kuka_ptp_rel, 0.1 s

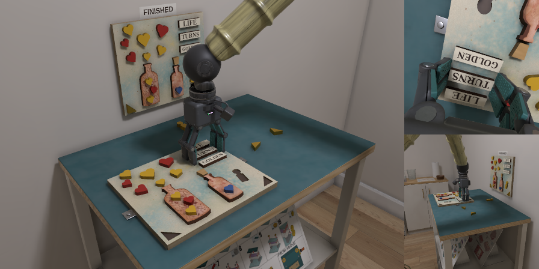R joints 137 5 38 103 -38 -49 61, 685 57 27, 0 0 -100, 12 99 0, 80. Torso joints 462. Base. Camera 157 582 477, 63 -62 -47, -71 -70 -2

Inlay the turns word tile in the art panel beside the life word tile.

GRIP(90.3)
